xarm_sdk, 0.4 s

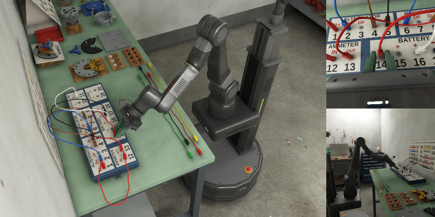R 663 95 61, 72 -1 -69, -1 -100 0, 21. Base. Camera 826 958 1146, -27 -62 -74, -91 42 -1
arm.set_servo_cartesian([663.2, 94.8, 61.2, 179.8, -46.0, -0.3])
arm.set_gripper_position(161)
base.move(0.0, 0.0, 0.0)

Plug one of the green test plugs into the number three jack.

arm.set_servo_cartesian([645.4, 94.6, 81.4, 180.1, -45.6, -0.5])
arm.set_gripper_position(138)
base.move(-0.1, 0.0, 0.0)
